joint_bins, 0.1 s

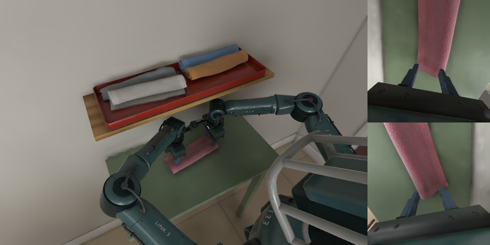R joints 104 15 -105 78 -80 79 -29, 532 -41 68, 11 -1 -99, 99 1 11, 50. L joints 111 29 -116 89 104 -73 -35, 524 138 65, 11 0 -99, -99 1 -11, 50. Torso joints 251. Base. Camera 53 316 836, 60 -29 -75, -44 -90 -1

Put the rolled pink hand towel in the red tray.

122 126 129 122 134 132 122 135 122 126 128 125 133 124 126 172 128 128 128 128
